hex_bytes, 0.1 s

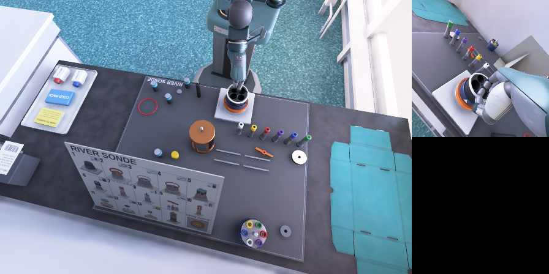R 105 626 456, 0 100 5, -5 5 -100, 0, tips 18 37 106, 19 52 108, 6 45 64. Base. Camera 732, -2 93 36, 100 2 0

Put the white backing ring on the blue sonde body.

804803807800800800FFF800800800800800800800800800800800800
